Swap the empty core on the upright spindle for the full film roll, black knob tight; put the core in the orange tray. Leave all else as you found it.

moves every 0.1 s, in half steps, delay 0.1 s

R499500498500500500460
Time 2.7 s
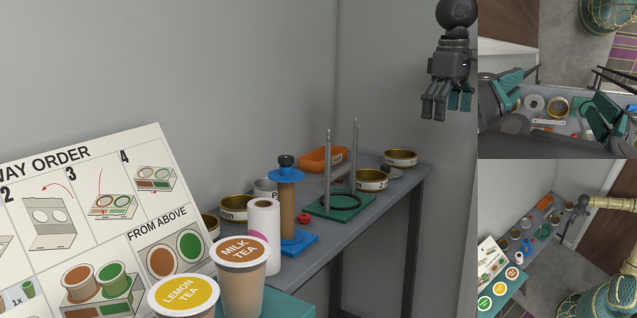C518 R619561513500600501424500435112e731479475

R488498492500506500460
R470496484500514500460
R443494472500528500460
R420492460500544500473e416454481
R406488451501560497500e399446471
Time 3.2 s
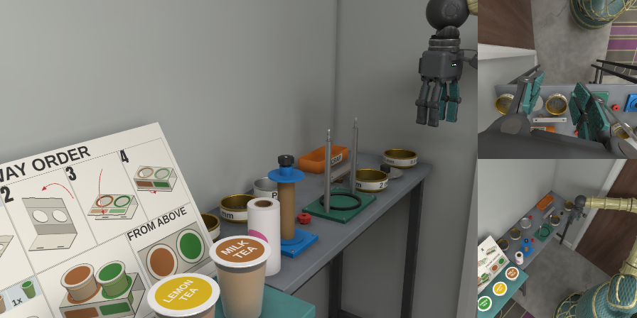C518 R610560509500600501414500448051e723475473

R396486448502570499500e385442457
R393486447500578500500e380444446
R393486447500584500500e379448438
R394486449501588502500e377454430
R396486448501590502500e380460425
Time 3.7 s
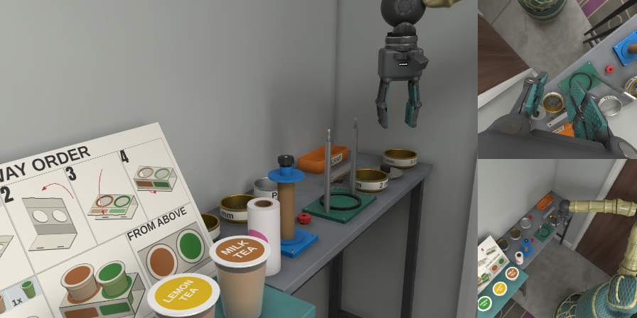C518 R581557495501600501402501518045e692460461

R395486446501592502500e379468418
R393486447500592500500e378478416
R394488449500590500500e382488415
R394490449503586501500e387496415
R394492449503582501500
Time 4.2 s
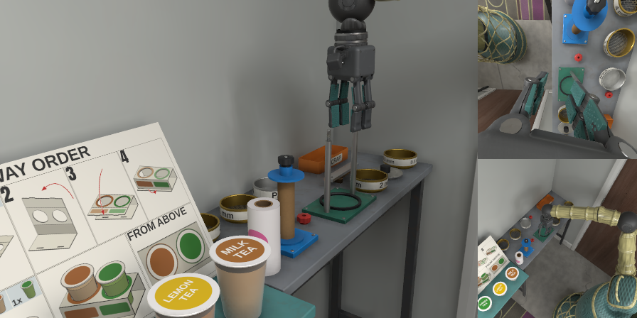C518 R552554480502600500449501586045e658452438

R394496449501578502500
R399504451500570500500e402524432
R407512454500560500500e412530446
R430520467501544502500e434528461
R461528479501528502500
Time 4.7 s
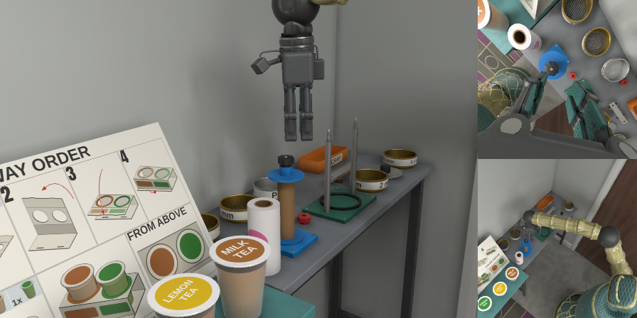C518 R525555467501600500513500599045e629458418

R486522493501514502500
R497508499
hold
R500498500500500500500
hold
R500500500
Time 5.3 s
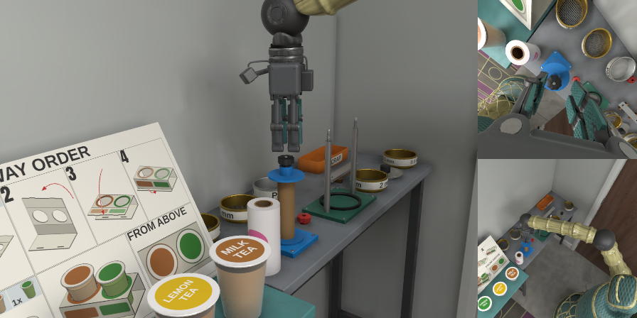C518 R521559465501600500522500598045e623460415

hold
R498510494e503502512
R493524488e500504515
R494532490
R497532493
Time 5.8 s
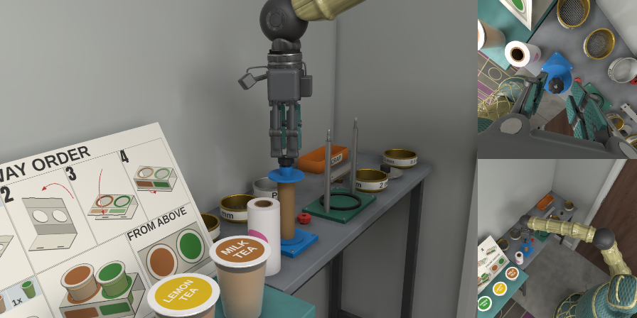C518 R521562463501600500522500598045e623461417

R500524496
hold
hold
hold
R500500500500500500473
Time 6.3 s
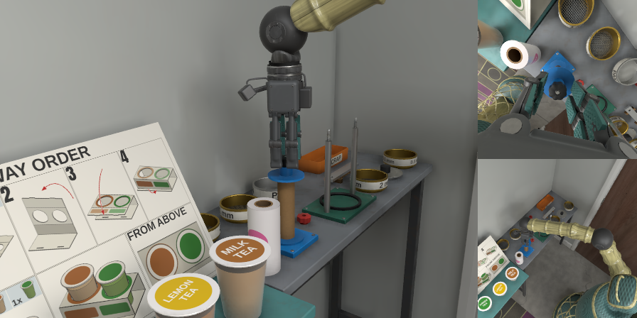C518 R521566463501600500522500598045e621462417

hold
hold
hold
hold
R499498498500496500500
R499498498500488500500
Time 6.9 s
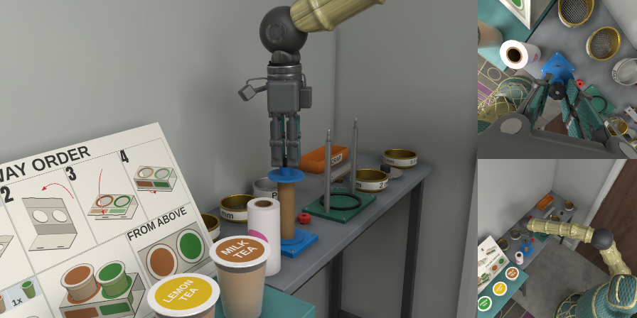C518 R521566463501600500522500598027e621462417

R499498498500472500500
R499498498498458501500
R499498498498448501500e520502542
R499498498498444501500
R499500498498430501500
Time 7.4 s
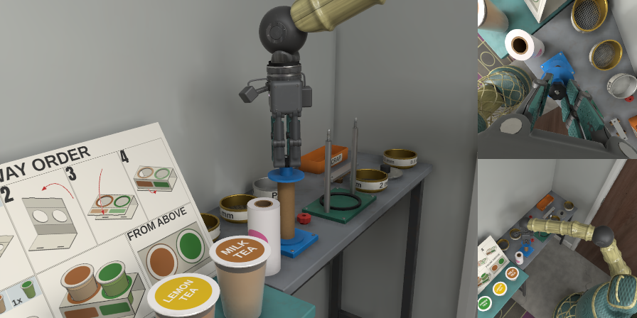C518 R521566463501600500494500600027e623462422

R499500498498408501500e529510568
R499500498498396501500
R499500498498394501500e530520576
R499500498498392501500
R499500498496392502500
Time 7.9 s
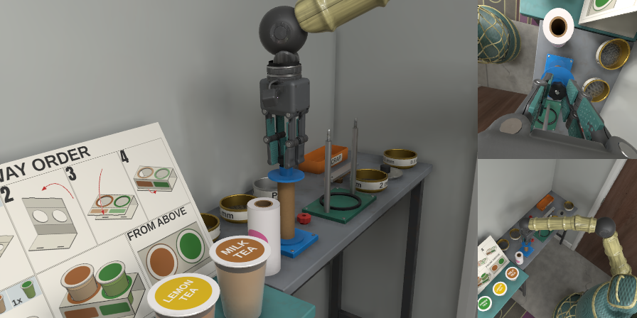C518 R521566463501600502421500562027e630465438

R499500498496394500500e524532572
R499498498497394499500
R499498498497394499500e518540568
R499498498497394499500
R499498498497394499500e512544560
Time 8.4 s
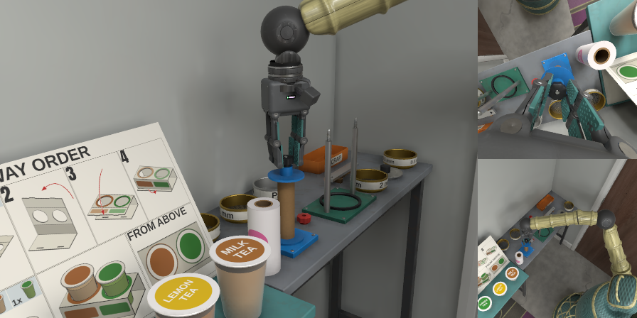C518 R521566463500600502406500465027e636473456

R499498498497394499500
R499498498497394499500e509546553
R499498498497394499500
R499498498497392499500e504546546
R499498498498392501500
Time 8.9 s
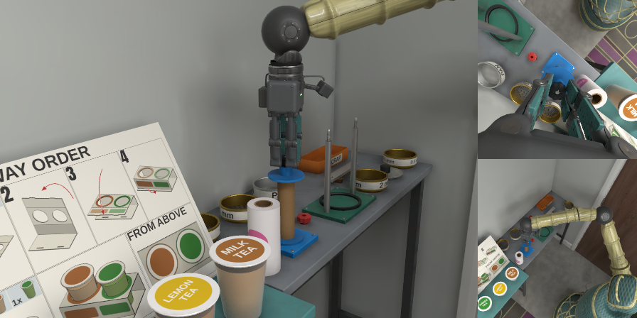C518 R521566463499600501480501402027e639484470

R499498498498394501500e504544540
R497498499498394501500
R497498499498394501500e500544532
R497498499498394501500
R497498499498392501500e499544529
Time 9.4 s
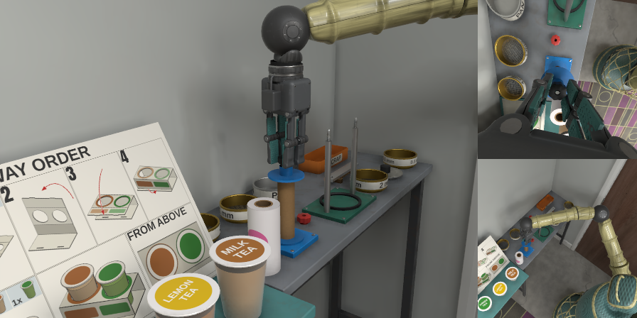C518 R521566463499600500572501431027e640496480

R497498499498392501500
R497498499497394499500e494540522
R497498499499394498500
R497498499500394500500e494536518
R497498499498394501500
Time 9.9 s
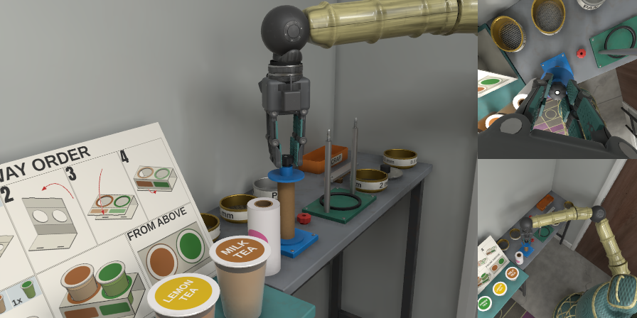C518 R521566463500600500597500526027e639506486

R497498499497394499500e493536514
R497498499500392500500
R497498499500394500500e492532512
R497498499500398500500
R497498499500422500500e494522507
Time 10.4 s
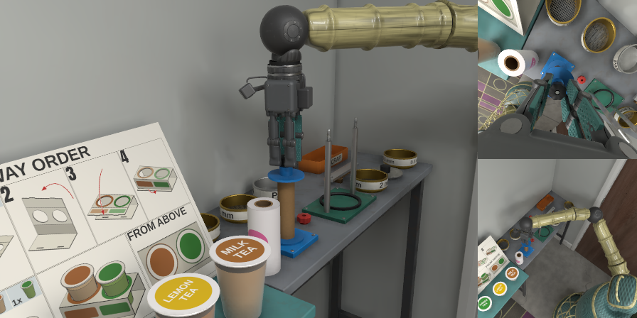C518 R521566463501600500530500595027e638515490

R497498499500462500500
hold
hold
R499500498500500500500
hold
hold
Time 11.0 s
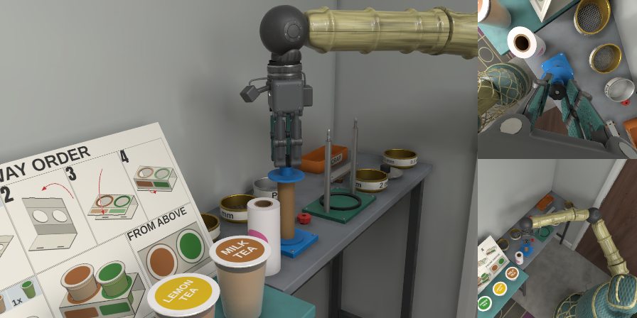C518 R521566463501600500494500600027e637518492

hold
R499498498500504500512
R497498499500514500500
R497498499500536500500
R499500498500560500500e503488497
R502500499500584500500
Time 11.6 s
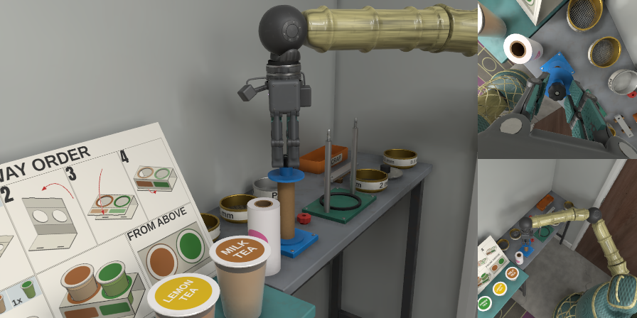C518 R520566463501600500513500599039e637517491

R502500499500598500500e507474491
R499498498500602500500
R500498500500604500500e505470487
R500498500500606500500e506472489
R500500500500604500500
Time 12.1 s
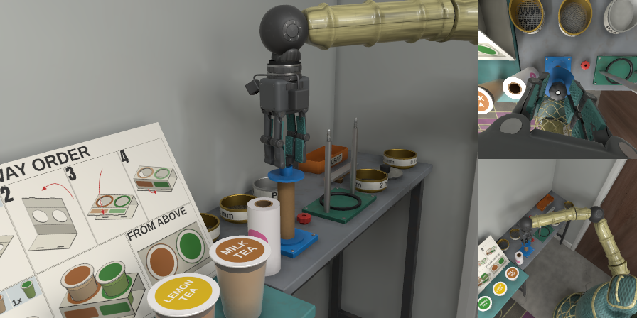C518 R520566463500600499588500548039e639510488

R499500498502604499500e504466483
R499498498502604499500
R500500500500604500500e504464479
R500498500500604500500
R499498498500606500500e500462474
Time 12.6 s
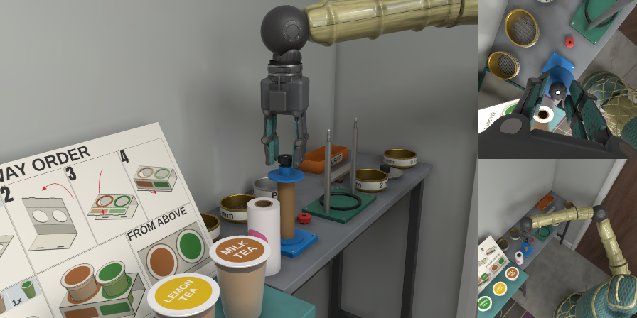C518 R520566463499600499588500453039e640500483

R499498498500608500500
R500500500500608500500e500460470
R502498499502608499500e498462468
R499498498502610499500
R499498498500610500500e494456459
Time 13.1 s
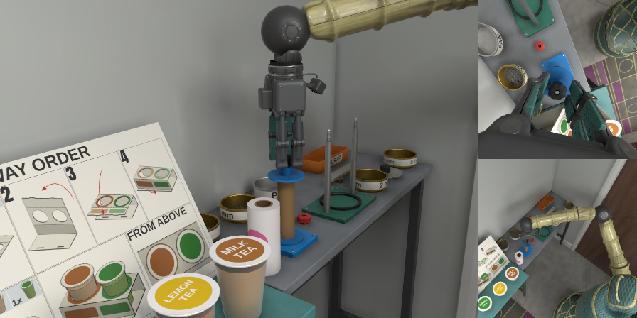C518 R521566463499600500505500400039e640489475

R500498500500610500500
R501500502500610500500e491460454
R499500498500608500500
R499500498500610500500e487462447
R499498498502610499500
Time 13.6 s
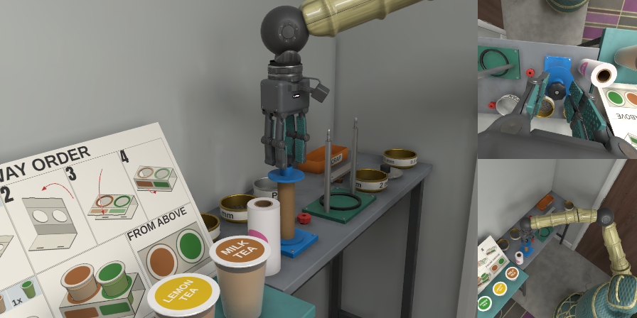C518 R520566463500600501416500445039e637478462

R502498499501608497500e484464442
R502498499500608500500
R500500500500610500500e480470437
R500500500500610500500
R499500498502608499500e476476432
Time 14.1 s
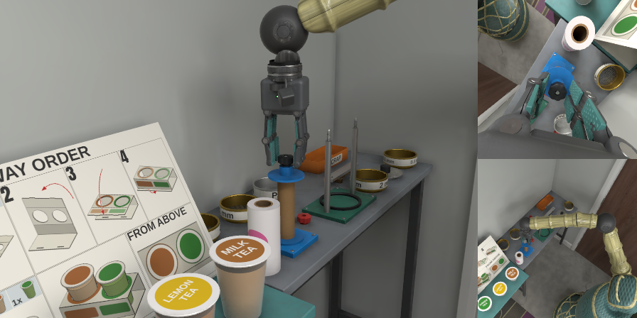C518 R521566463501600500411500545039e633468446

R500498500501610497500
R500498500500610500500
R499500498502608499500e473486429
R501500497502608499500
R501500502500584500500
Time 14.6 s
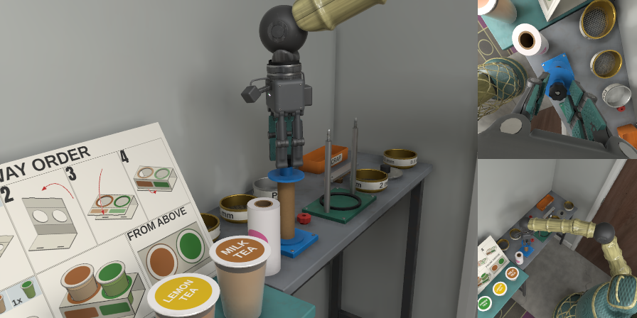C518 R520566463501600500494500600039e625463426

R500498500500540500500
hold
hold
hold
R500500500500496500485
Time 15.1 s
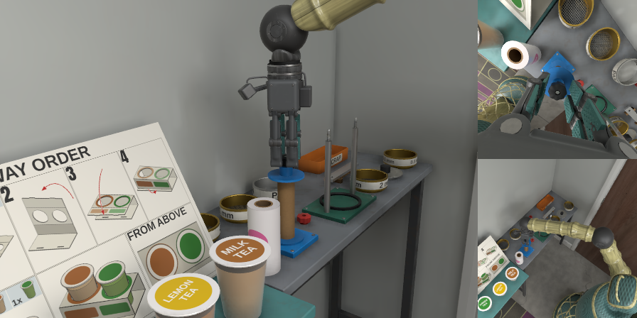C518 R520566463500600499522501598039e622462418

R500500500500488500500
R500500500500464500500e512502528
R499500498500438500500
R499500498500414500500e525508561
R499500498500398500495
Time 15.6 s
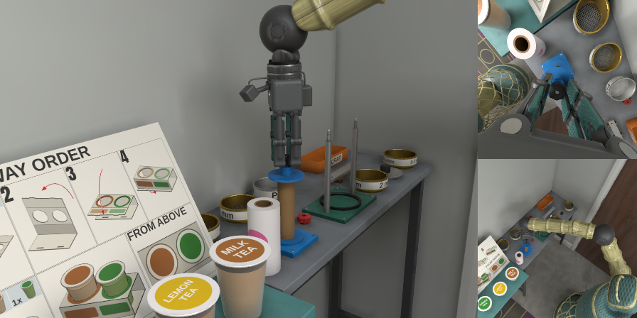C518 R520566463501600500487500599028e624462424

R499500498498392501500
R499500498498390501500e531520578
R499500498498390501500
R499500498496390502500e526530578
R499500498498390501500
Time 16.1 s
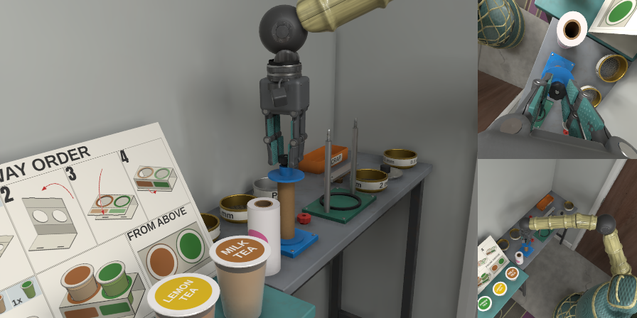C518 R521566463501600502408500540028e631467442

R499500498498390501500e521536571
R499500498497392499500
R499500498497390499500e516542565
R499500498497390499500
R499500498498390501500e511546556
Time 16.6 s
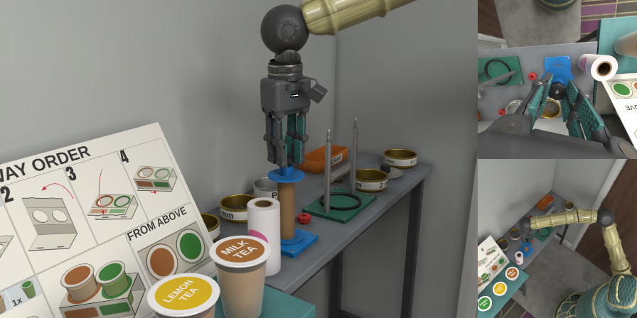C518 R521566463500600502419501441028e637476460

R499500498498390501500
R499500498498390501500e508546551
R499500498498390501500
R497500499497392499500e503548544
R497500499497392499500
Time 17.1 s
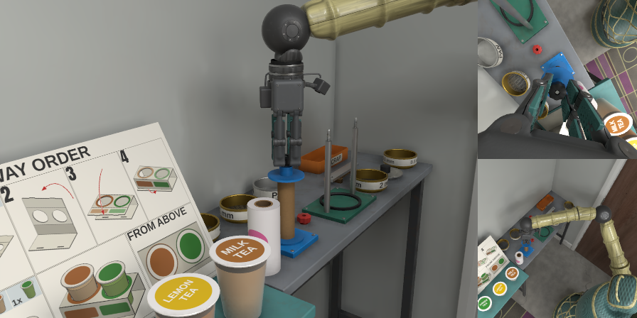C518 R521565463499600501510501401028e640487473

R497500499498390501500e502546536
R499500498498390501500
R499500498498390501500e500544530
R499500498498392501500
R499500498497394499500e497542525
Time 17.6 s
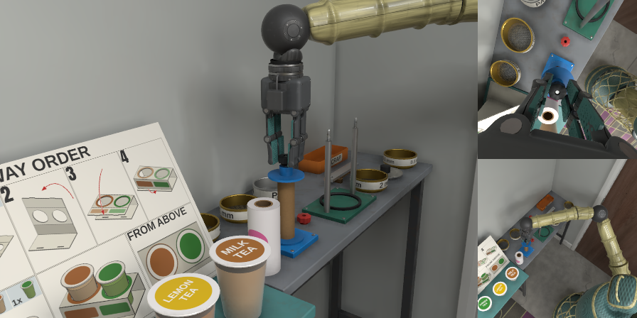C518 R521565463499600500591501459028e640499482

R499500498497396499500
R499500498498396501500e496540521
R499500498498396501500
R499500498498396501500e494536516
R499500498500396500500
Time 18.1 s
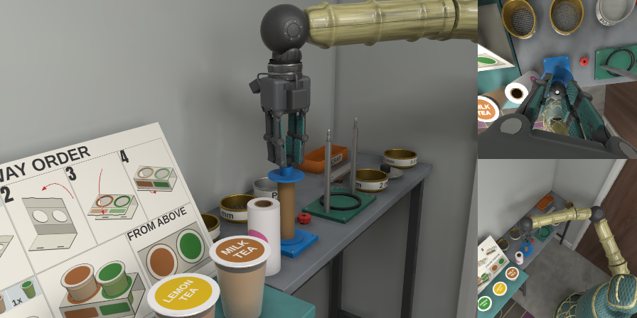C518 R521565463500600499585500553028e639509488

R499500498500396500500e495532513
R499500498498394501500
R499500498498394501500e494532511
R499500498500420500500
R499500498500462500500
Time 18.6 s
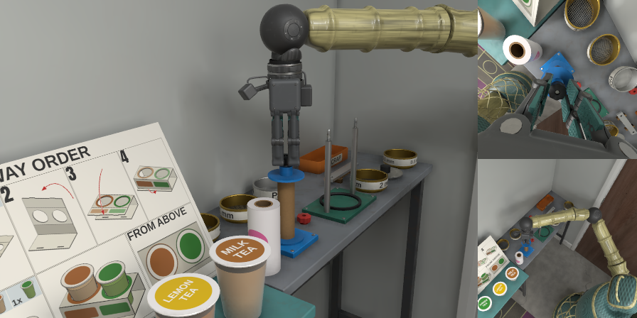C518 R521565463501600500503500600028e638517491

hold
hold
hold
hold
hold
R498500496
hold
hold
R499500498
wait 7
R499500498500504500511
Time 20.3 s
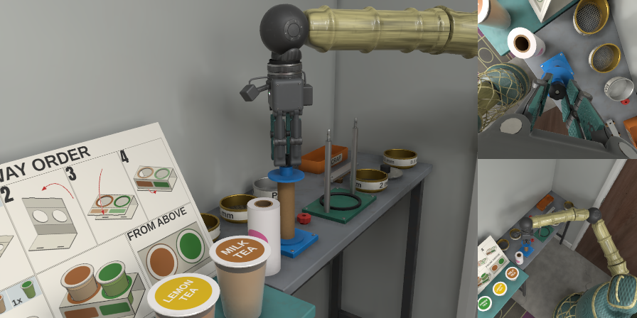C518 R521565463501600500494500600028e637518491

R498500496500512500500
R498500496498534501500
R500498500498560501500e502486495
R501498502500584500500
R500498500500598500500e502474490
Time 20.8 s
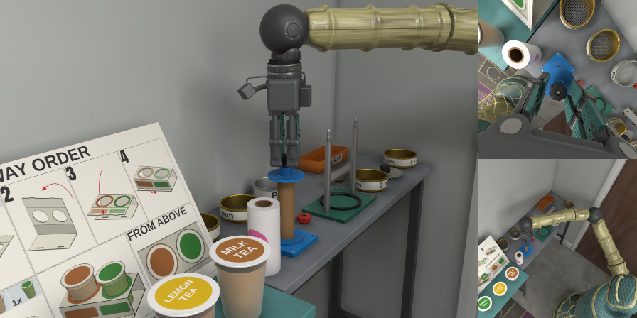C518 R520565463500600499528501596039e638516491

R499498498500602500500
R500500500500604500500e504472488
R499500498500604500500
R500498500500604500500e505468485
R502498499500606500500
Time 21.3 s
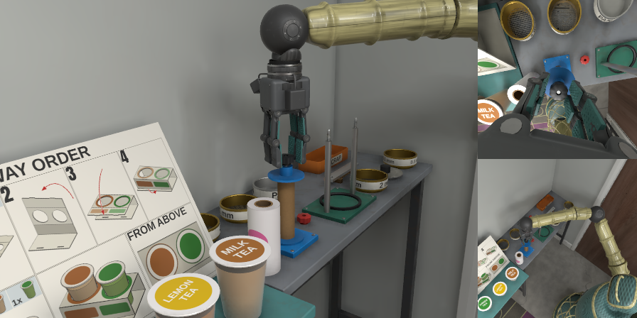C518 R520566463500600499595501530039e639508487

R500500500500606500500e503466481
R499500498499604498500
R499500498499604498500e501464476
R499498498502606499500e500462474
R500498500502608499500
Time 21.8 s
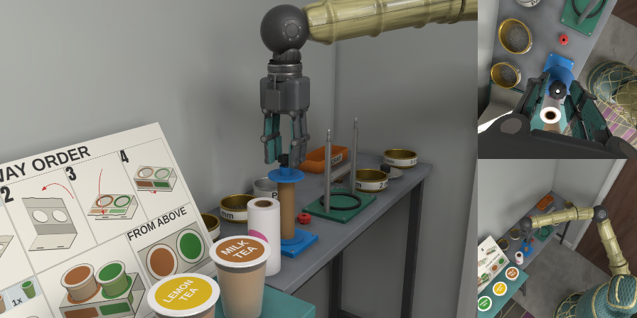C518 R520566463499600499577500436039e640498481

R500498500500608500500e500458470
R499498498500608500500
R500500500502608499500e497460462
R500498500502610499500
R500500500500610500500e493458457
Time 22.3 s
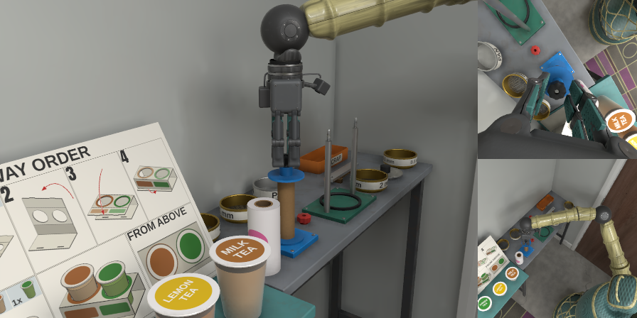C518 R520566463499600501484500401039e639487472

R500498500500610500500
R501500497500610500500e490460450
R499498498502608499500
R500498500502608499500e485464443
R500498500500610500500
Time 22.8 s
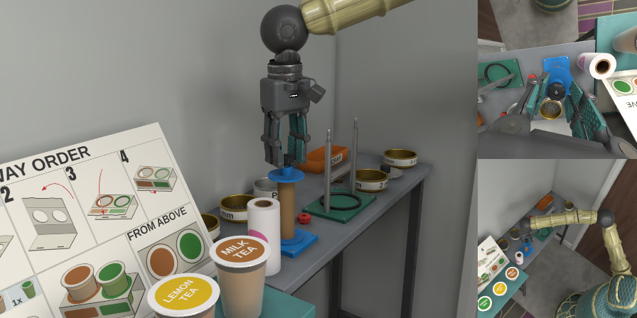C518 R520565463500600501407500464039e636475458

R502500499500610500500e482468440
R499500498500608500500
R499500498502608499500
R500498500501610497500e475476430
R500498500499610498500
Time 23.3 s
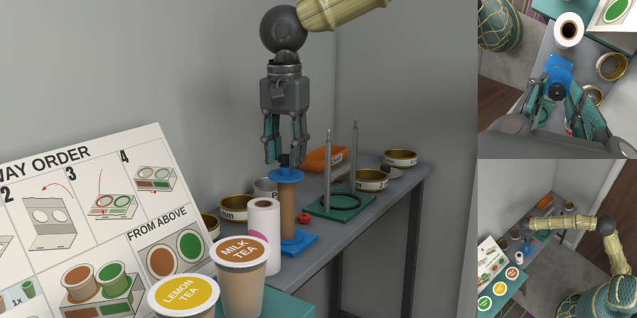C518 R520566463501600501422500562039e631466441

R500500500500610500500e473484431
R499500498502608499500
R501498497502608499500e469490426
R500500500502584499500
R501500502500540500500
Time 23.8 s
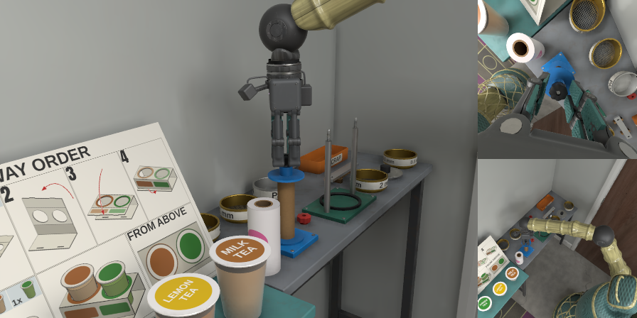C518 R520565463501600500512500599039e623462421

R500500500500510500500
hold
hold
R500500500500494500485
R500500500500488500500
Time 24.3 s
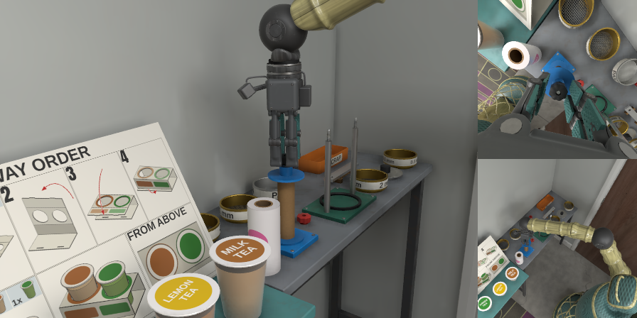C518 R520565463501600500522500598039e622462418

R500500500500464500500
R500500496500438500500e520502544
R500500496498414501500
R501500497498398501500
R498500496498390501500e530516576
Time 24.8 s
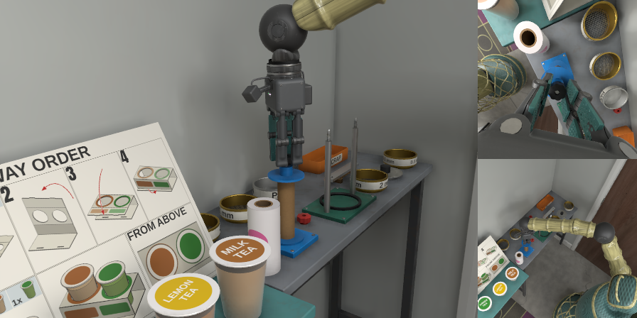C518 R520565463501600500469500595027e626463426

R498500496498388501500
R499500498498388501500e529526579
R499500498498390501500
R499500498496390502500e525532576
R498500496496390500500
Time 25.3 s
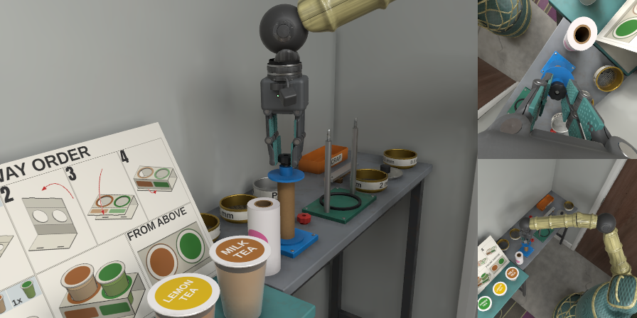C518 R521565463500600502402500521027e633468445

R498500496497390499500e519540570
R498500496498388501500
R498500496498388501500e515544561
R498500496498390501500
R498500496498390501500e511546556
